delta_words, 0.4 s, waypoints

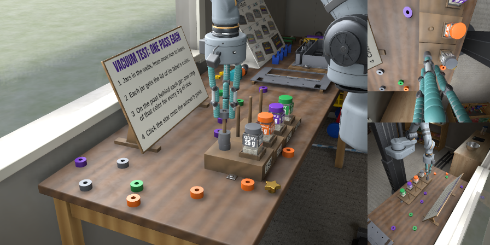R 91 435 1018, -1 100 0, 95 1 33, 29. Base. Camera 590, -2 42 91, 100 4 0

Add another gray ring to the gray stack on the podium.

R down 38 away 1 tipaway 0 close 6 B500499500
